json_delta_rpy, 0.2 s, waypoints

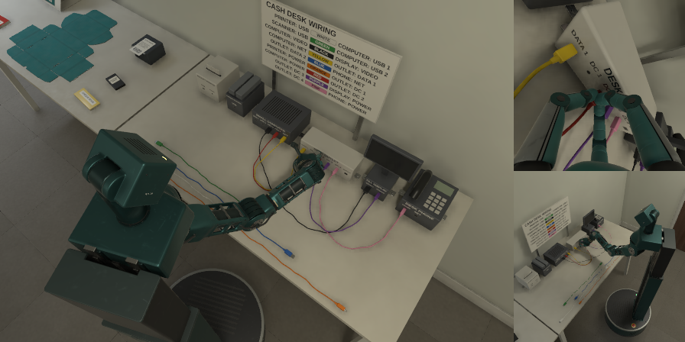R 640 -324 57, 73 -29 -62, -4 -92 39, 0, tips 0 -11 151, 0 0 145, -12 7 151. Base. Camera -212 -349 1292, 50 17 -85, 28 -96 -3

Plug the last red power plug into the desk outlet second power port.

{"arm": {"position": {"x": 8.8, "y": -3.5, "z": -3.3}, "rotation": {"roll": -0.2, "pitch": -0.1, "yaw": 0.0}, "grip": 0.26, "thumb": {"thumb_x": 0.0, "thumb_y": 33.0, "thumb_z": -24.0}, "index": {"index_x": -24.8, "index_y": -13.9, "index_z": -25.9}, "middle": {"middle_x": 39.0, "middle_y": -23.0, "middle_z": -38.0}}, "base": {"forward": 0.2, "left": 0.0, "turn_left": 0.0}}
